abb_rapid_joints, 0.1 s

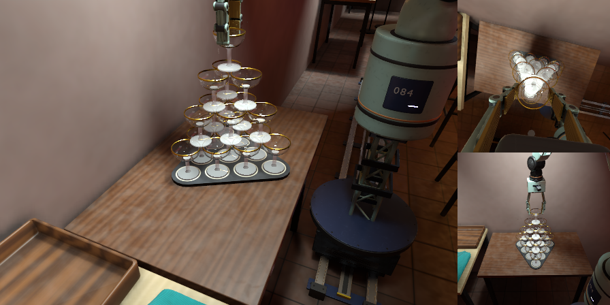R joints 51 27 114 0 39 34, 447 -517 430, -1 0 -100, -100 -8 0, 87. Torso joints 244. Base. Camera 1268 -163 647, -75 -33 -57, -40 92 0
MoveAbsJ [51.0,27.3,114.3,-0.2,38.7,34.4], vmax, fine, tool0;
g_MoveTo 87.1;
Set_torso [243.8];
Set_base [0.0,0.0,0.0];

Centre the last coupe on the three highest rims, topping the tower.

MoveAbsJ [51.0,27.7,114.8,-0.2,37.6,34.4], vmax, fine, tool0;
g_MoveTo 77.5;
Set_base [-0.2,0.0,0.0];
